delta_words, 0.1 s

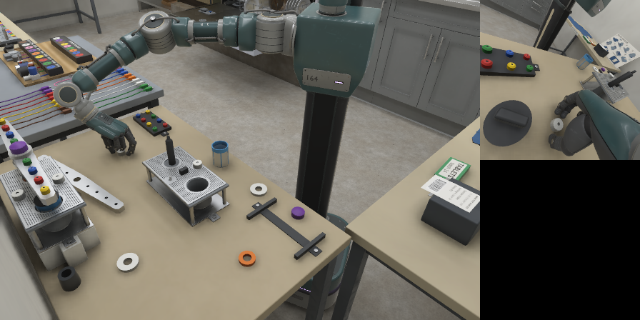R -378 643 907, 1 100 0, 100 -1 -9, 37, tips 15 20 124, 24 72 126, 7 72 126, -10 40 66, -22 40 59. Base. Camera 1458, -1 60 80, 100 1 0

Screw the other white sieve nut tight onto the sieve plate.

R right 0 close 9t501504501i500494500m500494500r500500500l501500499 B500500500
